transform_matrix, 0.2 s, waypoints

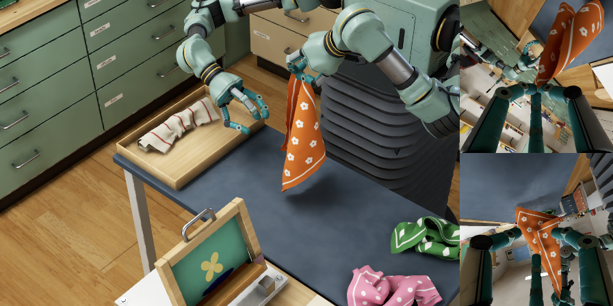R 474 -133 140, 2 90 -43, -63 35 70, 56, tips 0 -36 147, 31 18 147, -31 18 147. L 494 19 370, -4 -66 -75, 22 72 -65, 0, tips 0 10 144, 5 -3 143, -5 -4 142. Base. Camera 1555 852 1324, -53 -53 -66, -68 73 -5
right matrix: -0.778 -0.628 0.024 0.474 -0.256 0.351 0.901 -0.133 -0.574 0.695 -0.433 0.140; gripper: 0.056; thumb: 0.000 -0.036 0.147; index: 0.031 0.018 0.147; middle: -0.031 0.018 0.147
left matrix: -0.974 0.221 -0.043 0.494 0.194 0.724 -0.662 0.019 -0.115 -0.654 -0.748 0.370; gripper: 0.000; thumb: 0.000 0.010 0.144; index: 0.005 -0.003 0.143; middle: -0.005 -0.004 0.142
base: 0.000 0.000 0.000

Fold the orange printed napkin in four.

right matrix: -0.624 -0.781 -0.037 0.474 -0.328 0.219 0.919 -0.129 -0.709 0.585 -0.393 0.140; gripper: 0.048; thumb: 0.000 -0.033 0.147; index: 0.026 0.015 0.146; middle: -0.026 0.015 0.146
left matrix: -0.954 0.283 -0.102 0.488 0.278 0.701 -0.656 0.019 -0.114 -0.655 -0.747 0.370; thumb: 0.000 -0.001 0.138; index: -0.008 0.005 0.134; middle: 0.007 0.003 0.134
